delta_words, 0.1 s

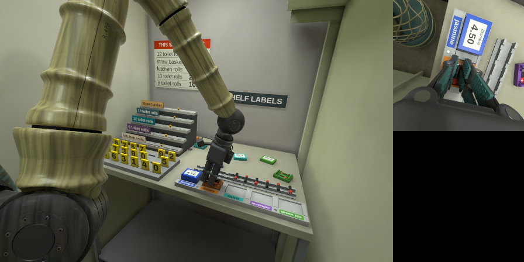R 61 360 576, -24 97 10, 40 0 92, 14. Camera 1249, 1 30 95, 100 -4 0

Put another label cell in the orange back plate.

R up 1 tipaway 0 open 10
